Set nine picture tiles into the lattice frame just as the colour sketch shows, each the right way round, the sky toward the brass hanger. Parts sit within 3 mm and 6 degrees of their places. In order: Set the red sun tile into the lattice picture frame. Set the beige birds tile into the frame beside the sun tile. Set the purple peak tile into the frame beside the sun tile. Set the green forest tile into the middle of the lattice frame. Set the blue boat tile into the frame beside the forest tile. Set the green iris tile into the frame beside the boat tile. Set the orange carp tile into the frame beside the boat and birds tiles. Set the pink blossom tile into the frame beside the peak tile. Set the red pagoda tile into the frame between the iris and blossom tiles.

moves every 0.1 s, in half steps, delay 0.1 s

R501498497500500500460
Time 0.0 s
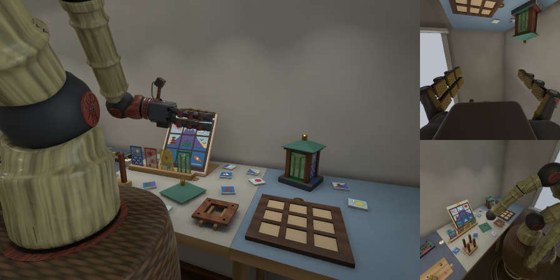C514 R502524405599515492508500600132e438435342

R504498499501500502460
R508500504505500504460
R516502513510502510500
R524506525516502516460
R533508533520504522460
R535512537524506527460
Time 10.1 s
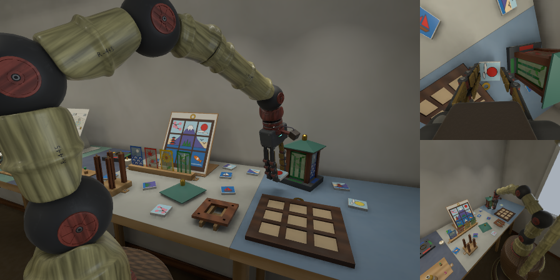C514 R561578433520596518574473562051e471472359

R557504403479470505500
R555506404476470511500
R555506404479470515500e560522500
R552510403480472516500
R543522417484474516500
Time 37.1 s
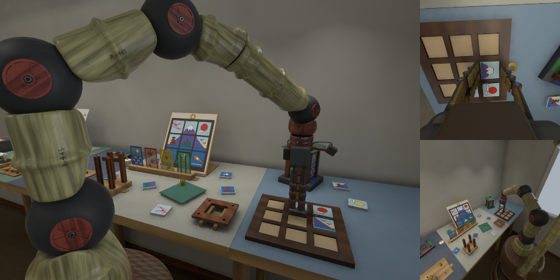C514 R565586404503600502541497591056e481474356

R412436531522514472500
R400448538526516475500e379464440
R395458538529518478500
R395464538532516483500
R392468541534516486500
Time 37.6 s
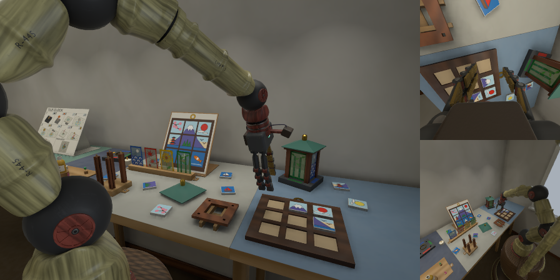C514 R542573413527594521549468581066e451465342

R390472542534516493500
R387476541533514502500
R387482541528512510500
R387484541525512515500
R387490541521512520500
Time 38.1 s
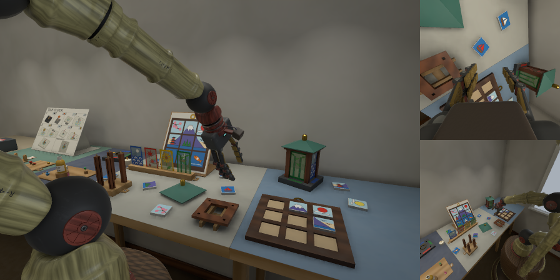C514 R514567423534585540558447562066e431465323

R386492542519512524500e492508460
R385498541514512527500e504508471
R385500541509512530500
R385502541503512532500
R385506541496512532500
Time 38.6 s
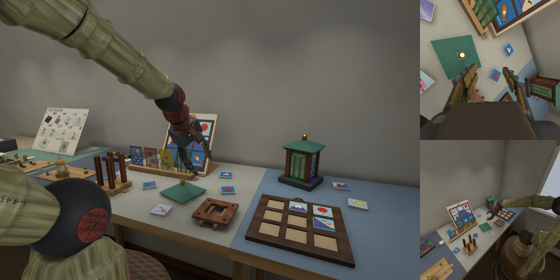C514 R486567433523585547574453548066e430467314

R386510540487512533500
R388516538478512532500
R391520539472514529500
R391526536468514524500
R393532535466516521500e516498615
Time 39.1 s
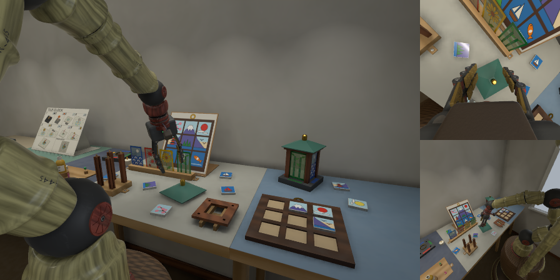C514 R458571443507595531588480542066e437463325

R396538533465516517500e506506622
R411546530468514510500e497514619
R430548522473512507500
R459544511479508505500
R482530505488506504500
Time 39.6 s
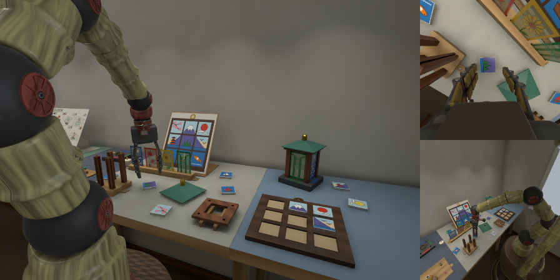C514 R436582450501600504594497533066e438464352

R497516499494502502500
hold
hold
hold
hold
hold
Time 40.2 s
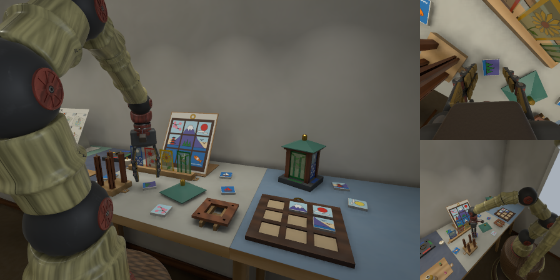C514 R435585451500600500595500532066e438466358

R502498499
hold
hold
R502496499
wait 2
R505508497
R507520495
R507530495500498500500
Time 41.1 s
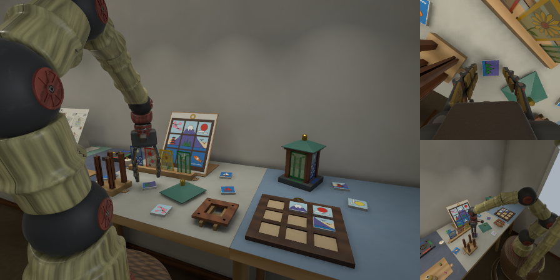C514 R435586451500600500595500532066e438466359

R505530497501498502476
R505526497
R502520496
R501510497
hold
